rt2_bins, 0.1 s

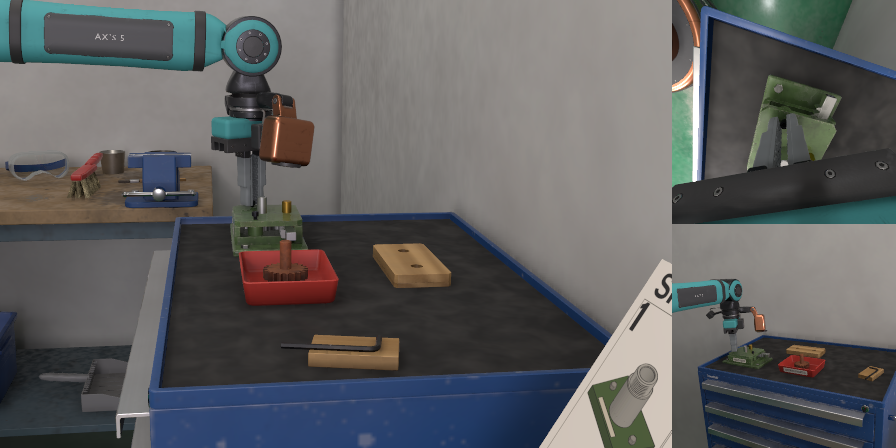R 699 -39 1019, 0 0 -100, 92 39 0, 9. Camera 494 -1310 1277, 25 94 -23, 97 -25 1

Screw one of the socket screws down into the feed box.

0 128 128 128 128 128 86 255
